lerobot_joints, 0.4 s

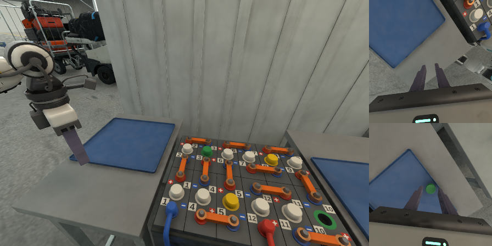R joints 72 92 -66 53 85 -90 24, 290 -780 72, 5 -9 -99, -89 -45 0, 50. L joints 98 43 -81 89 -85 105 -4, 500 242 151, 0 0 -100, -77 -64 0, 30. Torso joints 313. Base. Camera 158 -12 462, 83 -11 -54, -13 -99 0
{"right_j1.pos": 72.1, "right_j2.pos": 92.3, "right_j3.pos": -66.1, "right_j4.pos": 53.0, "right_j5.pos": 84.7, "right_j6.pos": -89.7, "right_j7.pos": 23.9, "right_grip.pos": 39, "left_j1.pos": 97.7, "left_j2.pos": 43.1, "left_j3.pos": -80.9, "left_j4.pos": 88.7, "left_j5.pos": -84.5, "left_j6.pos": 104.6, "left_j7.pos": -3.6, "left_grip.pos": 23, "t1.pos": 313.1, "forward.pos": 0.0, "left.pos": 0.0, "turn_left.pos": 0.0}

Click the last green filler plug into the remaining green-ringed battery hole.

{"right_j1.pos": 67.8, "right_j2.pos": 92.5, "right_j3.pos": -70.7, "right_j4.pos": 53.2, "right_j5.pos": 90.1, "right_j6.pos": -82.8, "right_j7.pos": 24.1, "right_grip.pos": 8, "left_j1.pos": 97.7, "left_j2.pos": 43.1, "left_j3.pos": -80.9, "left_j4.pos": 88.7, "left_j5.pos": -84.5, "left_j6.pos": 104.6, "left_j7.pos": -3.6, "left_grip.pos": 23, "t1.pos": 313.1, "forward.pos": 0.0, "left.pos": 0.0, "turn_left.pos": 0.0}
